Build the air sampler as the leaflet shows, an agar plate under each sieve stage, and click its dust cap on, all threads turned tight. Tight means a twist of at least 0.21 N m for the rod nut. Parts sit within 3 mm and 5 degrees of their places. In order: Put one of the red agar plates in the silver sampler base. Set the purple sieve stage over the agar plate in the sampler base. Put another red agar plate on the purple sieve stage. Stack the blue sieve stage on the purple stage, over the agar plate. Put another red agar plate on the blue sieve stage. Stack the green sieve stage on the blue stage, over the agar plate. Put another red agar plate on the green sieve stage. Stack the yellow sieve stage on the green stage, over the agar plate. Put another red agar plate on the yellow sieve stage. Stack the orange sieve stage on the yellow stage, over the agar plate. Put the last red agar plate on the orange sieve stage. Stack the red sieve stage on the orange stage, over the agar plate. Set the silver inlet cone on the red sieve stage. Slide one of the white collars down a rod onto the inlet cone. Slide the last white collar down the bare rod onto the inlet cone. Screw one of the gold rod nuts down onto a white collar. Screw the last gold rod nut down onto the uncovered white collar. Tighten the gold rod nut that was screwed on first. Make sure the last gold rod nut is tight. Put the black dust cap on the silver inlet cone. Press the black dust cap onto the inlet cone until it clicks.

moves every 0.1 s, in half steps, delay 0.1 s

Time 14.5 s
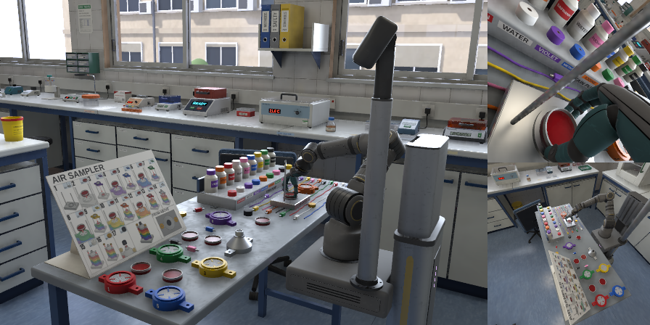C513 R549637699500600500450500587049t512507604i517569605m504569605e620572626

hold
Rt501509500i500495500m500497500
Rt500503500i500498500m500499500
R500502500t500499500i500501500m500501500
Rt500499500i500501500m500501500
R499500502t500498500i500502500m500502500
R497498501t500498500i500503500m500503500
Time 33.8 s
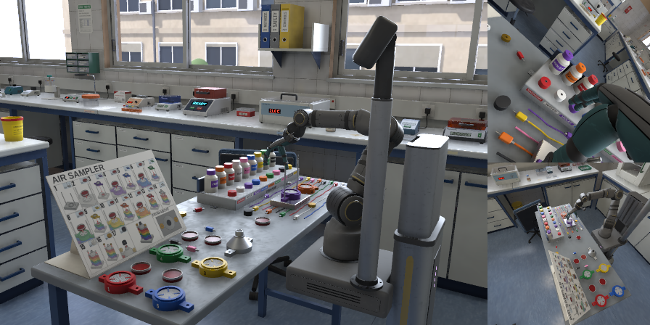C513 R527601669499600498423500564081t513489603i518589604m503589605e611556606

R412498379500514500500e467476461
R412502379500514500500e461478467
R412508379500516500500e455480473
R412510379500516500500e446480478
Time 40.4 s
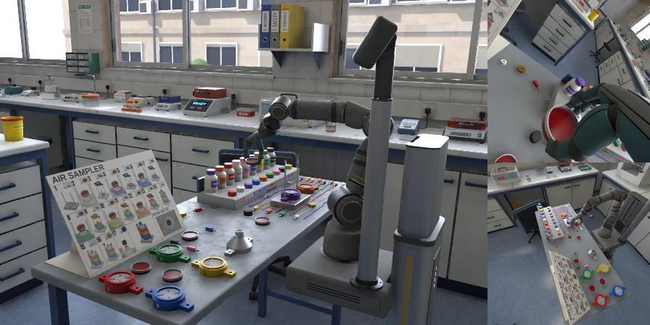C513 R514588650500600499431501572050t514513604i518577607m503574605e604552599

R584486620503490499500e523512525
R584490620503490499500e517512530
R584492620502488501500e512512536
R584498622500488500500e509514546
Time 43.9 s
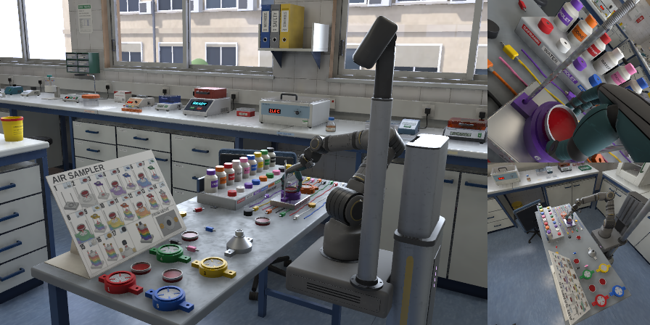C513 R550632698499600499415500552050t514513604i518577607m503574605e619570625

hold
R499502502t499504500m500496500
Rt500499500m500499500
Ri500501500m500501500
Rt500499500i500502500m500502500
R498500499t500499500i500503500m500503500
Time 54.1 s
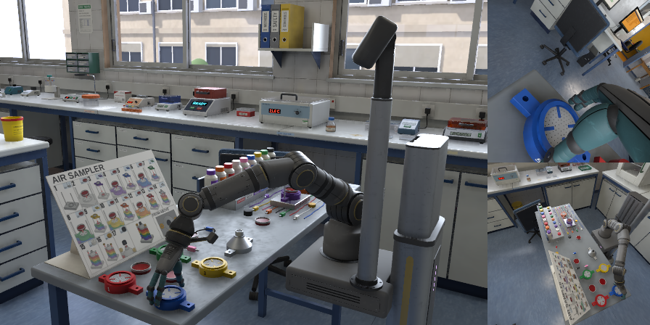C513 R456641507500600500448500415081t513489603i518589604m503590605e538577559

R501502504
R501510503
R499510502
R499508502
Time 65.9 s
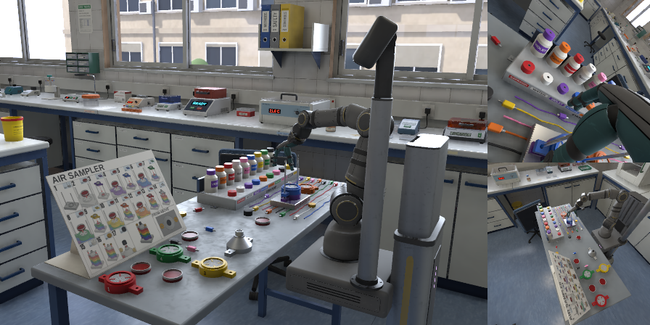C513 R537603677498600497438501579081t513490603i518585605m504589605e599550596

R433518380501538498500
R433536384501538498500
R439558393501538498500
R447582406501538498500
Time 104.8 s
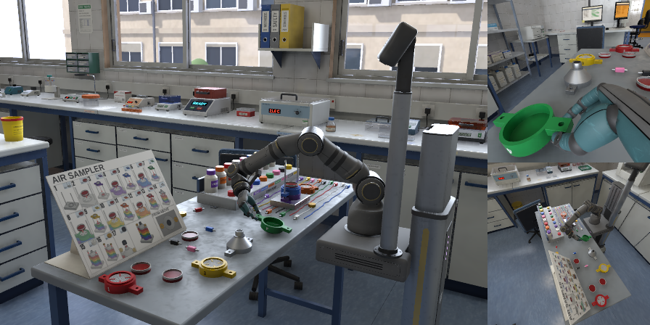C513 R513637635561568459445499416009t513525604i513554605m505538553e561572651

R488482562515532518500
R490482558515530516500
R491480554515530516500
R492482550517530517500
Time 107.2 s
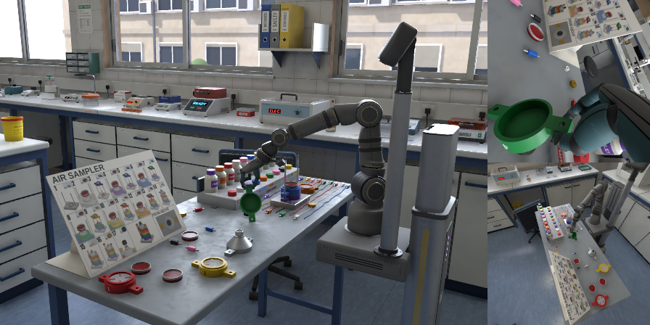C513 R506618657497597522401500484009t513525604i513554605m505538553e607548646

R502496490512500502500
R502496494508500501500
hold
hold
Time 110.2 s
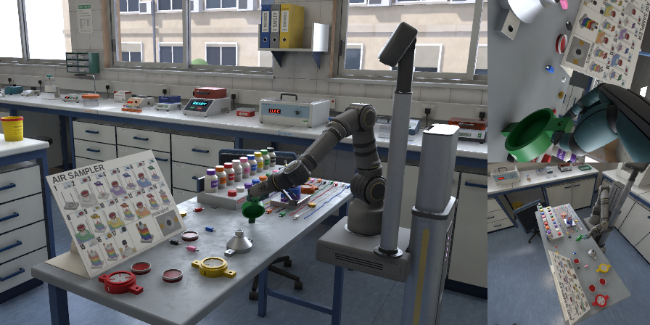C513 R511621623488565575401500484009t513525604i513554605m505538553e597550635

R506532466476500496500
R505536470476500496500
R504538472476500496500t500512497
R504540476476500496500
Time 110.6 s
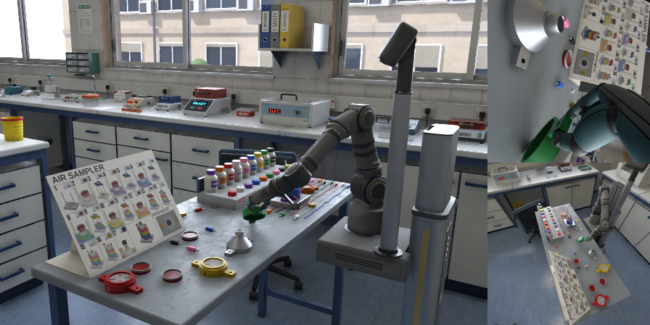C513 R512627617490574566401501484009t513525604i513554605m505538553e596550635

R504544478475500497500
R504544482475500497500
R502542488478500496500
R503540492480500497500e495502492
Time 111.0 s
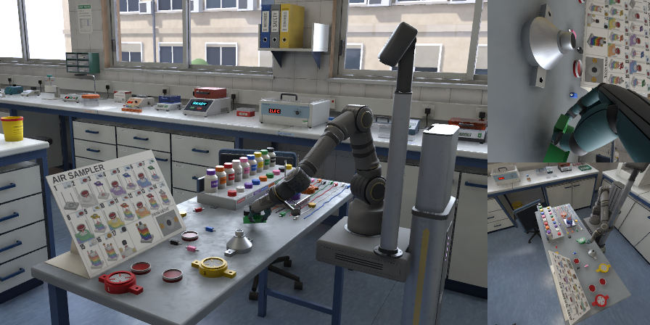C513 R513636612492584553401500484009t513524604i513554605m505538553e593551634

R501538496482500498500
R501532496484498498500
R500526500486500497500
R499520502490500498500
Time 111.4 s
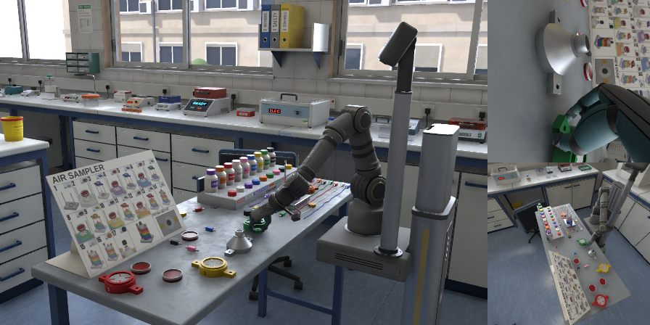C513 R513642610493589544401500484009t513524604i513554605m505538553e593551633

R499512502
hold
R501500503498500499500
hold
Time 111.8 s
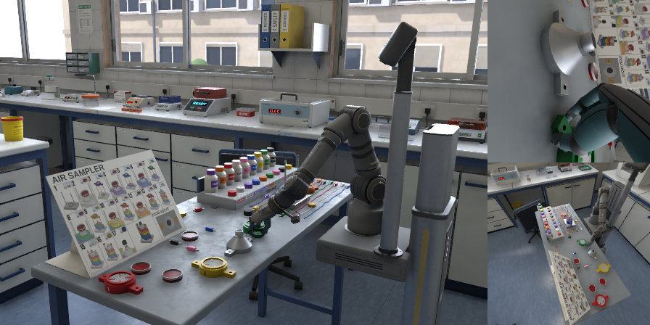C513 R513645610494591541401500484009t512524604i513554605m505538553e592551633

hold
Rt501510497i502491497
R499498502t500503499i500497499
R499496502t500499500i500501500
Rt500499500i500501500
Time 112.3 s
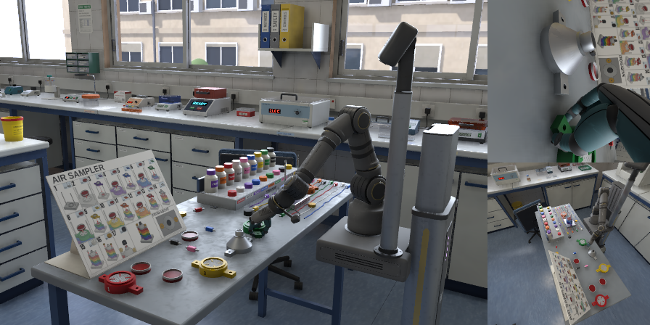C513 R513645610494591540401500484010t512523604i513554605m505538553e592551633

R499492502t500498500i500502500
R499488502t500498500i500502500
R499480502t500494500i500505500m500500501
R501468503498500499500t501489500i500511500m500499505
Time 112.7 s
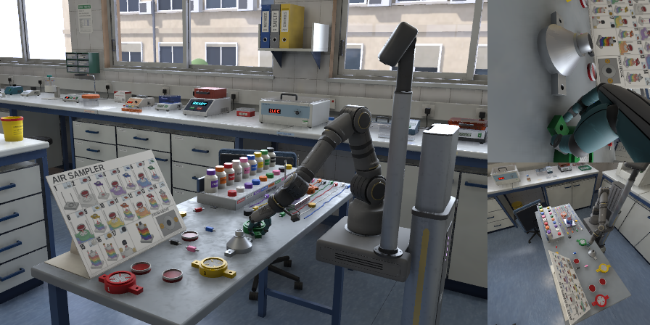C513 R513643610494591540401500484015t512520604i513558605m505538553e593551634

R500440506486500497500t501485500i500516500m500498506
R498418516472498494500t500483500i500518500m500499506
R494428547460498492500t500482500i500518500m500500505
R489452577454498492500t500483499i500514500
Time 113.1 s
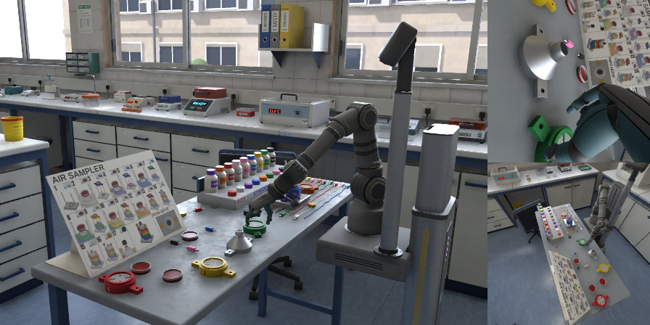C513 R513631612497596527401501483044t513501605i513579605m505536560e602548639

R486486584454500492500i500510498
R489510572460500494500t500494499
R492518546471500498500
R496512524
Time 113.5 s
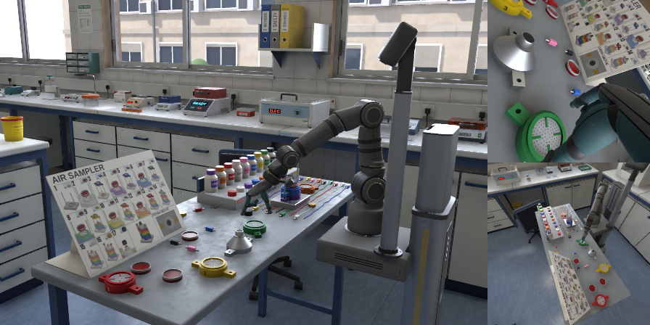C513 R512631624500600504401501483059t513490603i513586605m505536562e605548642

hold
hold
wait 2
Ri501503499m500500503
Ri502503499m499501516
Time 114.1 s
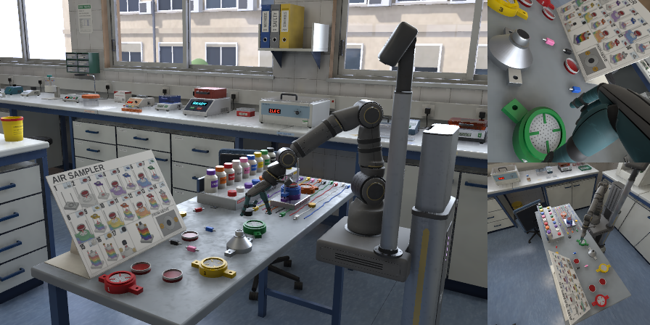C513 R511632625500600500401500483059t513489603i513586605m505536563e605548643

R499500502i504503499m498517534
Ri504503499m498546538
Rm499545525
Rm500532508
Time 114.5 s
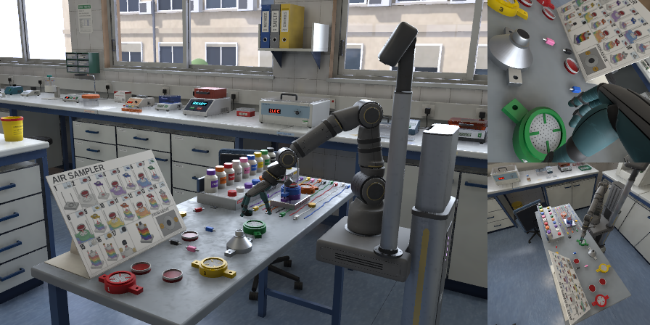C513 R511632625500600500401500483077t513489603i517586605m503573605e605548643

Ri501503499m500517500
hold
hold
R502516501
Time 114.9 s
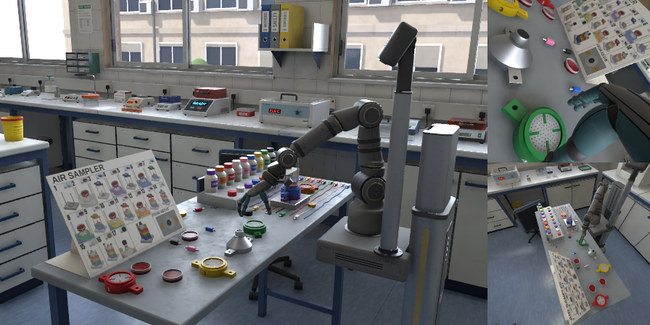C513 R511632625500600500401500483081t513489603i518587605m503589605e605548643

R502532501
R502546501
R499546502
R499538502500498500500
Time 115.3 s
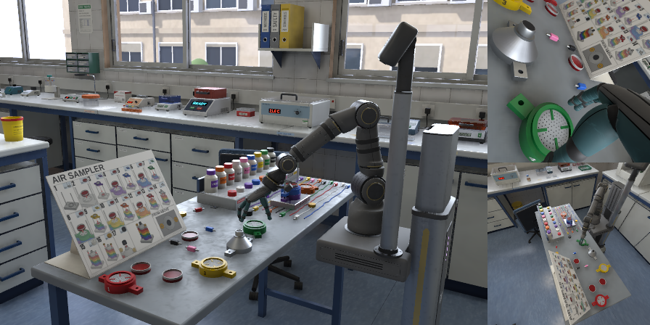C513 R511639625500600500401500483081t513489603i518587605m503589605e601548642

R499528502
hold
hold
Ri500502499
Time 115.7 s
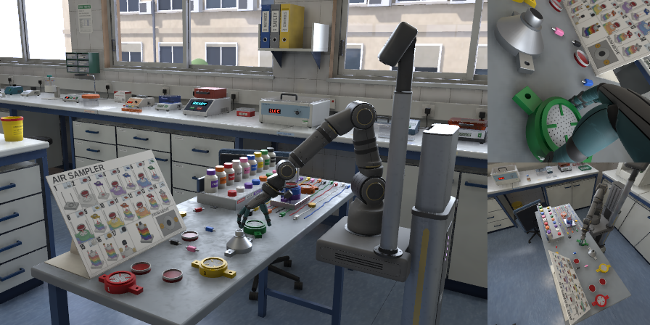C513 R511642625500600500402500482081t513489603i518588605m503589605e599549642

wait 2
Rt500502501i500501500m500499500
Rt500510501m500495500
Rt500509501
Rt500504501m500495500
Rt500497499m500495500
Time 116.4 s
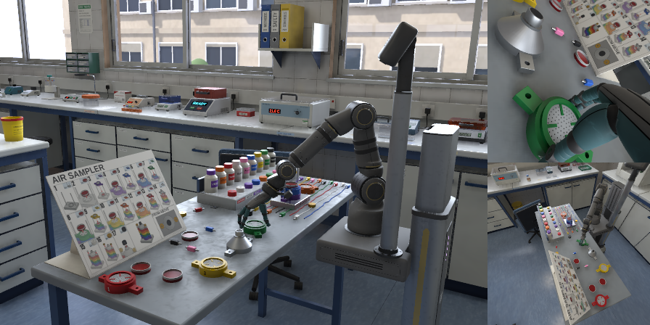C513 R511642625500600500402500482080t512495605i518588604m503586605e599549642

Rt500501500i500497501m500499500
Rt500507502i500495502m500498501
Rt500510503i500494502
Rm500497500
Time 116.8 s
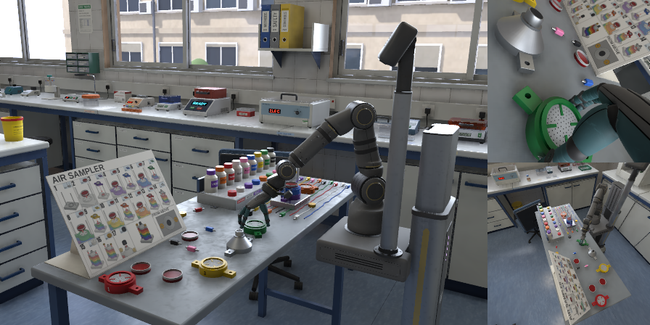C513 R511642625500600500402500482078t512495605i518587605m503584605e599549642

Rt501510502m500496500
hold
Ri499495501
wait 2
Rt500509501
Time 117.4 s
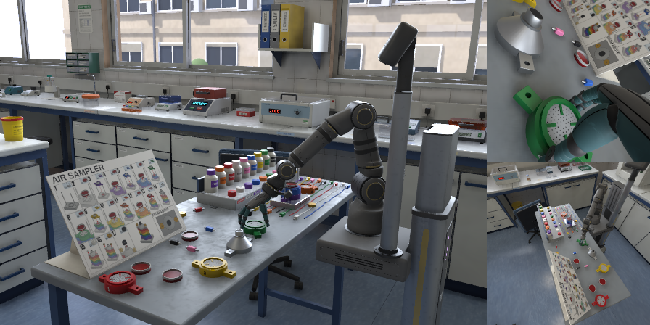C513 R511642625500600500402500482076t513496605i518586605m503583606e599549642

Rt500504501i500498501m500498500
Rt500499500i501500500m501500500
Rt500499500i500501500m500501500
Rt500499500i500501500m500502500
Rt500499500i500502499m500503500
Rt500499499i500502499m500503500
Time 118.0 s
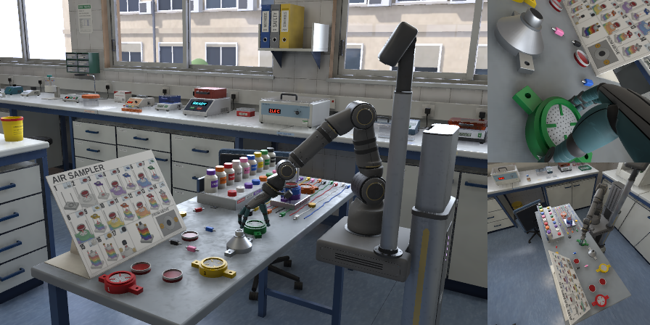C513 R511642625500600500402500482080t513493604i518587605m503585606e599549642

Rt500499500
Ri500503499
Ri500504499
hold
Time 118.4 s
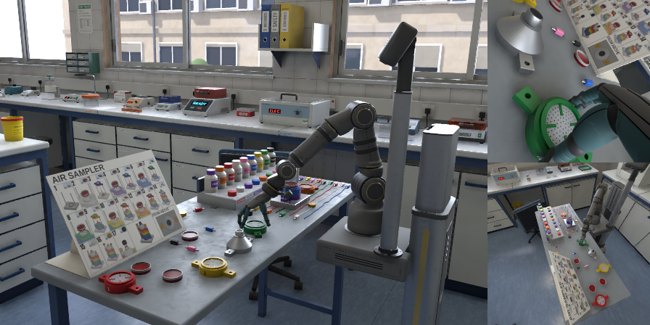C513 R511642625500600500402500482081t512492604i518588605m503587606e599549642

Ri500501500
Rt500499500m500502500
Rt500498500
Rt500498499m500502500
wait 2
Rt500499500i500501500
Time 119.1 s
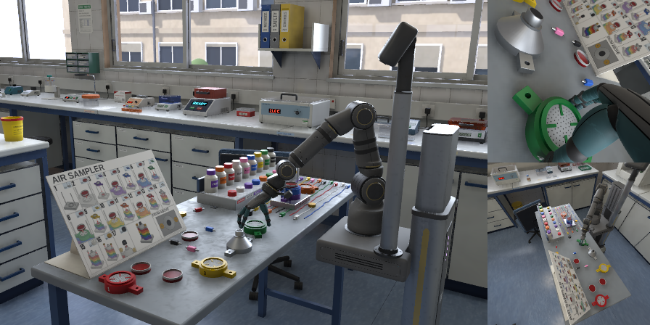C513 R511642625500600500402500482081t512490603i518588604m503589606e599549642

hold
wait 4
R500496500
R499488502500502500500
R501486503
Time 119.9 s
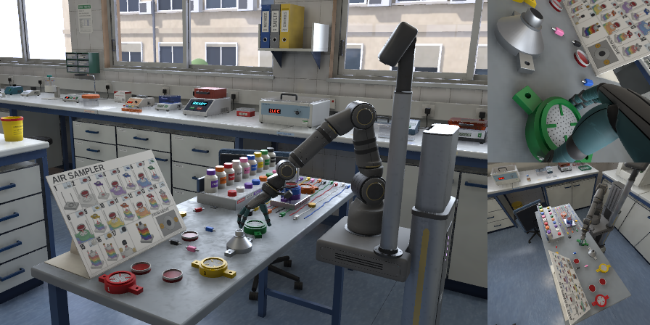C513 R511642625500600500402500482081t512490603i518589604m503589606e599549642

R502488501
R502498501
R500506500
R499512502
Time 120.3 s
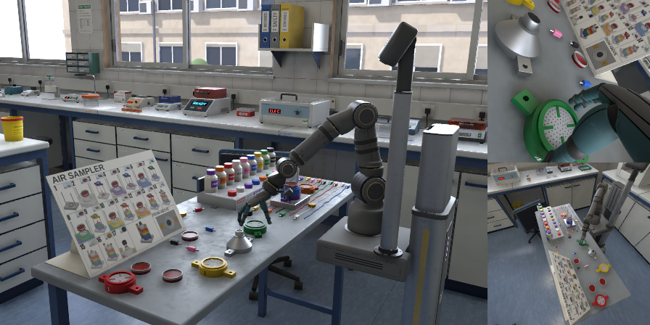C513 R511640625500600500401500483081t512490603i518589604m503589606e600548642

R499510502
R501508503
hold
hold
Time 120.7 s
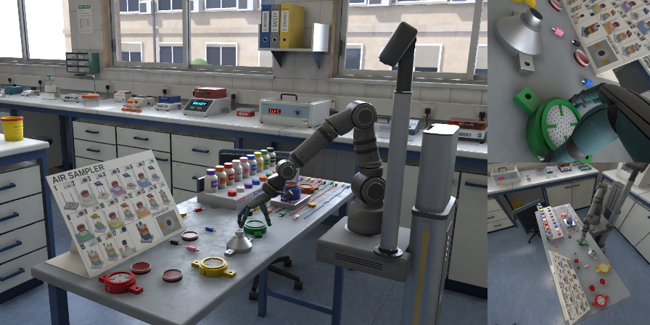C513 R512643625500600500401500483081t512490603i518589604m503589606e599549642

hold
Rt500503501i500494501m500497500
Rt500505501i500492501m500495500
Ri500494501
Ri500501501m500496500
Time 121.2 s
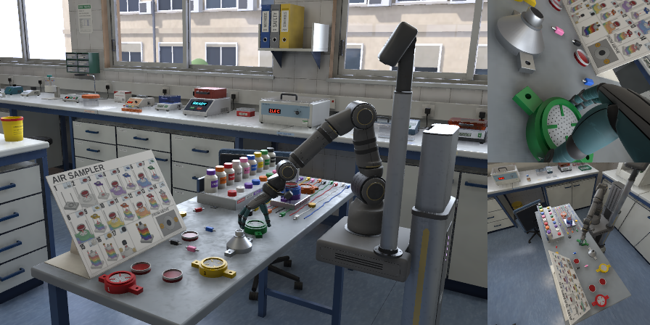C513 R512643625500600500401500483079t512493604i518584605m503586606e599549642

Rt500501500m500496499
Rm500496499
Rm501500500
Rt500507502i500497501m500500501
Rt500511502i500494501m500498500
Rt500512502i500493501m500496500
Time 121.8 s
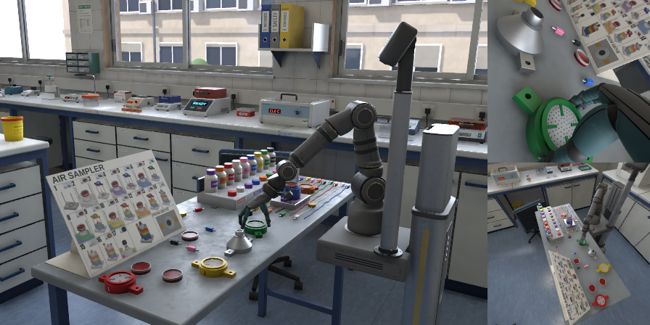C513 R512643625500600500401500483076t512495605i518585606m503583605e599549642

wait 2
Rt500507501i499496501m500497500
Rt500502500i500499500m500499500
Rt500499500i500501500m500501500
Rt500499500i500501500m500502500
Rt500498500i500502500m500502500
Rt500498500i500502500m500503500
Rt500497499i500502499m500505500
hold
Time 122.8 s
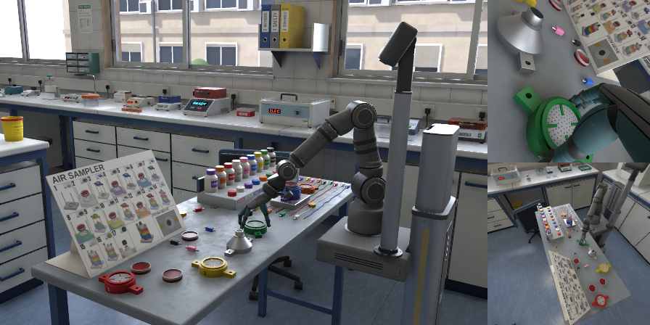C513 R512643625500600500401500483081t512492604i518588605m503586605e599549642

Rt500498499i500502499
hold
Ri500504499
hold
hold
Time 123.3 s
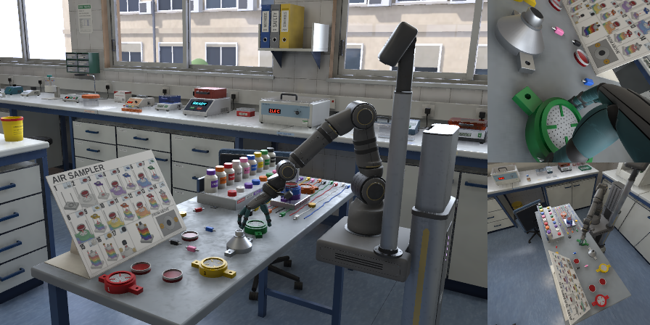C513 R512643625500600500401500483081t512490603i518588605m503589605e599549642

Ri500501500
hold
Ri500499500
hold
hold
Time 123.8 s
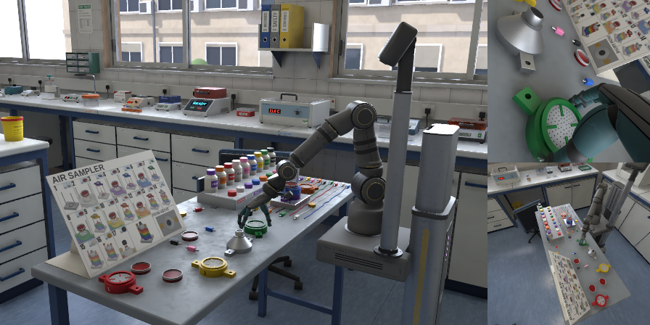C513 R512643625500600500401500483081t512490603i518588604m503589605e599549642

hold
Ri500503499
Ri500504498
hold
Ri500502499
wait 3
Ri500504499
hold
Ri500503499
